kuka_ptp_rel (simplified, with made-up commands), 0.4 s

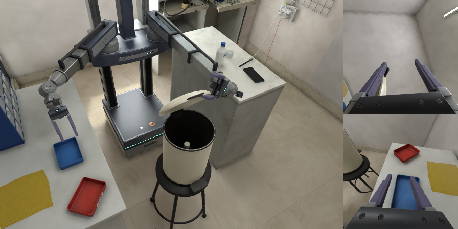R joints 46 57 100 45 -60 116, 623 -558 128, 79 7 -62, 8 -100 0, 52. L joints 1 178 184 126 -78 166, 867 -2 411, 23 -79 57, -25 52 82, 80. Torso joints 586. Camera 1423 -504 1028, -58 35 -73, 48 88 4

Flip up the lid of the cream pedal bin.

L: PTP_REL {A1 2.62, A2 -34.1, A3 -34.2, A4 -1.82, A5 -5.38, A6 -12.75}
